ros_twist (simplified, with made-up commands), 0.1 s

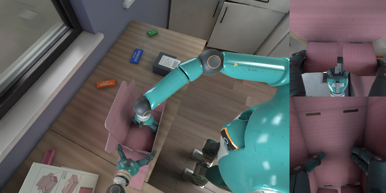R 486 116 19, -1 0 -100, -98 -22 1, 66, tips 0 -42 145, 12 41 146, -12 41 146. L 458 232 43, 18 -82 -54, 98 20 1, 126, tips 0 95 131, 12 -81 142, -12 -85 139. Base. Camera 326 319 824, 28 -38 -88, -85 -52 -4

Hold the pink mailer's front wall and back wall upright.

right_twist: {linear: {x: 0.000, y: 0.000, z: 0.000}, angular: {x: 0.00, y: 0.00, z: 0.00}}
right_gripper: {position: 0.051}
right_thumb: {thumb_x: 0.000, thumb_y: 0.000, thumb_z: 0.000}
right_index: {index_x: 0.000, index_y: 0.000, index_z: 0.000}
right_middle: {middle_x: 0.000, middle_y: 0.000, middle_z: 0.000}
left_twist: {linear: {x: 0.000, y: 0.000, z: 0.000}, angular: {x: 0.00, y: 0.00, z: 0.00}}
left_gripper: {position: 0.126}
left_thumb: {thumb_x: 0.000, thumb_y: 0.000, thumb_z: 0.000}
left_index: {index_x: 0.000, index_y: 0.010, index_z: 0.007}
left_middle: {middle_x: 0.000, middle_y: 0.020, middle_z: 0.007}
cmd_vel: {linear: {x: 0.000, y: 0.000}, angular: {z: 0.00}}
